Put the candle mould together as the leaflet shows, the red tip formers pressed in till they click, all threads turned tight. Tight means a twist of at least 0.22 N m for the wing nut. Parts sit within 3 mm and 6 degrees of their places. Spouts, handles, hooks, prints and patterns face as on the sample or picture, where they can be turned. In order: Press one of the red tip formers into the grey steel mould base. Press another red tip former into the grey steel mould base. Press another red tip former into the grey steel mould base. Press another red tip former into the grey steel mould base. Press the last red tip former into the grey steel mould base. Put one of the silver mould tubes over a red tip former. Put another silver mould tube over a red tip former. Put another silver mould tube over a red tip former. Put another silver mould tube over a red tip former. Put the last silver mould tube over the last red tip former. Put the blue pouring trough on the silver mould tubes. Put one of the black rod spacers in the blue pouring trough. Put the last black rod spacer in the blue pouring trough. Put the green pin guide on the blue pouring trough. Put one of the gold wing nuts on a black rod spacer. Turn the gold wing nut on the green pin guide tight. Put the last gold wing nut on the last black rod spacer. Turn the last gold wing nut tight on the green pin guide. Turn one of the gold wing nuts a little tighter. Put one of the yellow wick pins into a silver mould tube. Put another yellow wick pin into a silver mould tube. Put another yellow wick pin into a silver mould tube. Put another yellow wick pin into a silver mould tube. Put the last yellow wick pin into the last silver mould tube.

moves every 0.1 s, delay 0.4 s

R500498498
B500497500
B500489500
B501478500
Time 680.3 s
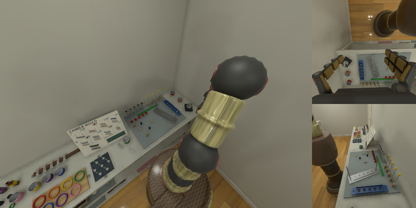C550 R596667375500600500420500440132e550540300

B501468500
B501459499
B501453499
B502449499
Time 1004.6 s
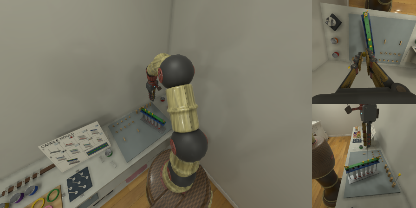C550 R493666405500600501429501429012e516547318

R504508492
R502506497
R501501498500499500500
hold
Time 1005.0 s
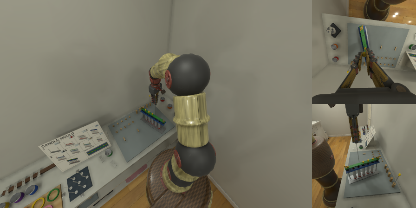C550 R499662392500600501429500429012e520541304

hold
hold
hold
hold
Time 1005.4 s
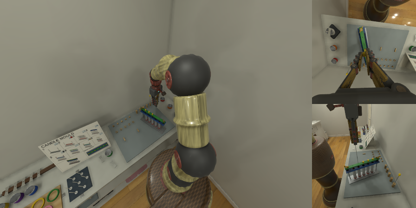C550 R500665390500600500430500429012e521541303

hold
R500499500
hold
hold
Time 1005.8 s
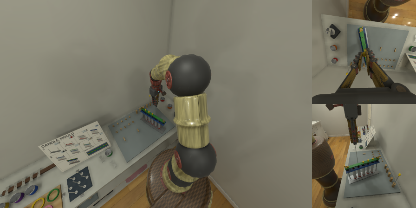C550 R500664390500600500430500429012e521541303

hold
hold
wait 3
R502502498
R502504498
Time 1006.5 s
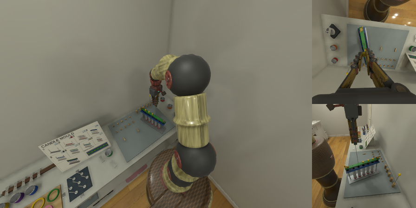C550 R500665390500600500430500429012e521541303

R502505498
R501504499
R501504498
R500503498
R500501499
hold
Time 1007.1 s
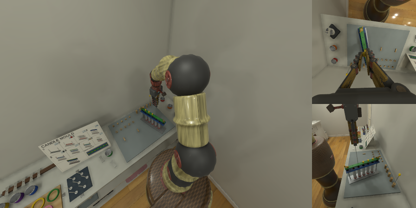C550 R500666390500600500430500429012e521541304

hold
hold
hold
hold
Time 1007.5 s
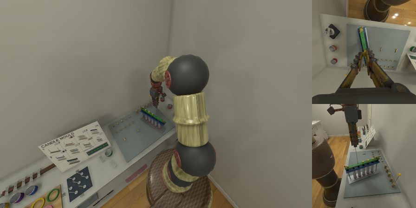C550 R500668390500600500430500429012e521542305

R501498498
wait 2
R500498498
hold
R500499498
R500503499
R500508499
R500518499
R500527498
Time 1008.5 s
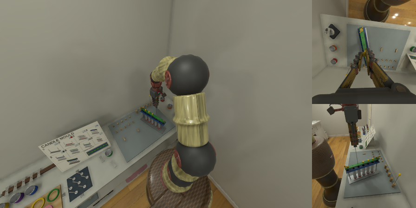C550 R500668390500600500430500429012e521541305

R500536498
R500541499
R500544499
R500542499
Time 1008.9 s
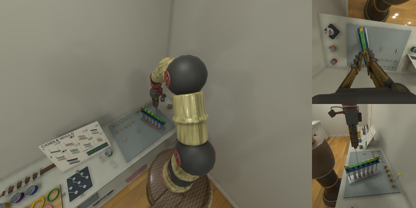C550 R500672390500600500430500429012e520543307

R500534499
R500526499
R500519498
R500516498
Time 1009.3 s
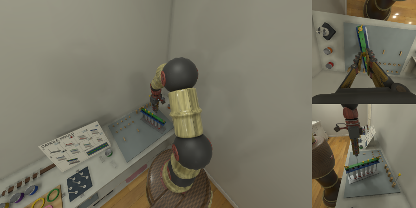C550 R500689390500600500430500429012e518549316

R500515498
R500515499
R500512499
R500509499
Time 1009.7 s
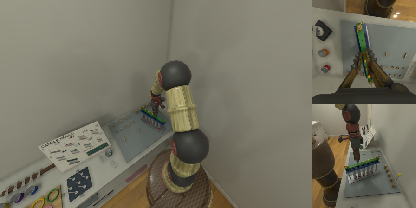C550 R500702390500600500430500429012e516554322

hold
R501500498
hold
hold
